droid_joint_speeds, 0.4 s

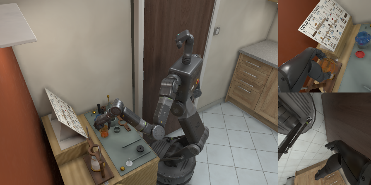R joints -15 8 -30 100 -16 -115 21, 91 -196 717, -81 -41 -42, 54 -26 -80, 96, tips 15 -12 123, 21 106 124, 4 106 125, -13 107 122, -28 104 102. L joints -15 49 59 108 51 -95 3, 276 627 1063, 0 0 -100, -89 -46 0, 46, tips 16 -17 124, 24 -78 125, 6 -78 125, -10 -43 56, -22 -42 51. Torso joints 383. Base. Camera -422 1314 2055, 42 -68 -59, -85 -53 0

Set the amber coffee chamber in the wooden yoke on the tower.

[0.00, 0.00, 0.00, 0.00, 0.00, 0.00, 0.00, 0.00, 0.000, 0.000, 0.000, 0.000, 0.000, 0.000, 0.000, 0.000, 0.000, 0.000, 0.000, 0.000, 0.000, 0.000, 0.000, 0.06, 0.25, 0.16, -0.52, -0.25, 0.04, 0.10, 0.67, 0.000, 0.000, 0.000, 0.000, 0.000, 0.000, 0.000, 0.000, 0.000, 0.000, 0.000, 0.000, 0.000, 0.000, 0.000, 0.000, 0.000, 0.000, 0.000]
